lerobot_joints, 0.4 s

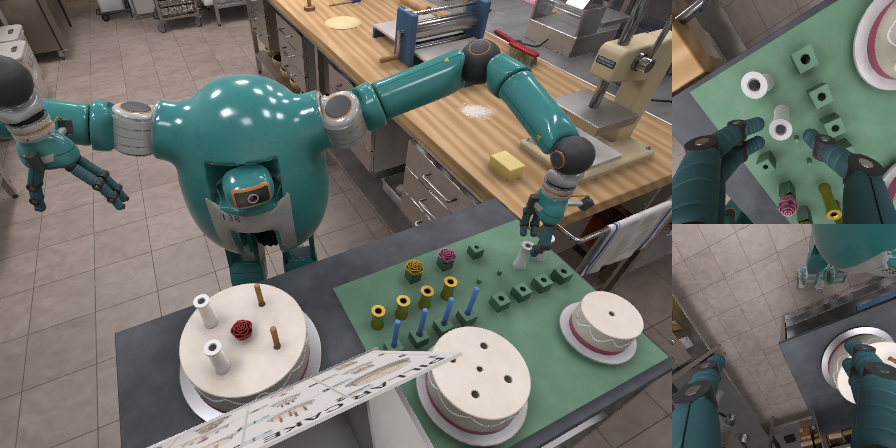R joints 108 96 -56 127 131 -107 -26, 261 -278 297, 0 0 -100, 0 100 0, 126, tips 0 -75 146, 12 74 147, -12 74 147. L joints 76 119 -88 91 -69 76 -26, 273 642 104, -1 1 -100, 98 -20 -1, 42, tips 0 30 146, 12 -29 146, -12 -29 147. Torso joints 486. Base. Camera 854 168 786, -71 4 -71, 8 100 -2
{"right_j1.pos": 107.6, "right_j2.pos": 95.8, "right_j3.pos": -56.3, "right_j4.pos": 127.0, "right_j5.pos": 130.7, "right_j6.pos": -107.1, "right_j7.pos": -25.6, "right_grip.pos": 100, "right_thumb_x.pos": 0.0, "right_thumb_y.pos": -74.9, "right_thumb_z.pos": 145.6, "right_index_x.pos": 11.5, "right_index_y.pos": 73.6, "right_index_z.pos": 146.7, "right_middle_x.pos": -11.5, "right_middle_y.pos": 73.6, "right_middle_z.pos": 146.7, "left_j1.pos": 76.2, "left_j2.pos": 119.4, "left_j3.pos": -87.6, "left_j4.pos": 91.3, "left_j5.pos": -69.1, "left_j6.pos": 76.0, "left_j7.pos": -25.6, "left_grip.pos": 33, "left_thumb_x.pos": 0.0, "left_thumb_y.pos": 29.7, "left_thumb_z.pos": 145.8, "left_index_x.pos": 11.5, "left_index_y.pos": -29.2, "left_index_z.pos": 146.5, "left_middle_x.pos": -11.5, "left_middle_y.pos": -29.0, "left_middle_z.pos": 146.7, "t1.pos": 486.0, "forward.pos": 0.0, "left.pos": 0.0, "turn_left.pos": 0.0}

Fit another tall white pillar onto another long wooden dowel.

{"right_j1.pos": 107.6, "right_j2.pos": 95.7, "right_j3.pos": -56.3, "right_j4.pos": 127.0, "right_j5.pos": 130.7, "right_j6.pos": -107.1, "right_j7.pos": -25.6, "right_grip.pos": 100, "right_thumb_x.pos": 0.0, "right_thumb_y.pos": -74.9, "right_thumb_z.pos": 145.6, "right_index_x.pos": 11.5, "right_index_y.pos": 73.6, "right_index_z.pos": 146.8, "right_middle_x.pos": -11.5, "right_middle_y.pos": 73.6, "right_middle_z.pos": 146.8, "left_j1.pos": 74.2, "left_j2.pos": 119.0, "left_j3.pos": -89.8, "left_j4.pos": 92.9, "left_j5.pos": -69.0, "left_j6.pos": 71.4, "left_j7.pos": -25.2, "left_grip.pos": 23, "left_thumb_x.pos": 0.0, "left_thumb_y.pos": 22.5, "left_thumb_z.pos": 145.8, "left_index_x.pos": 11.5, "left_index_y.pos": -24.2, "left_index_z.pos": 146.5, "left_middle_x.pos": -11.5, "left_middle_y.pos": -23.9, "left_middle_z.pos": 146.7, "t1.pos": 485.9, "forward.pos": 0.0, "left.pos": 0.0, "turn_left.pos": 0.0}
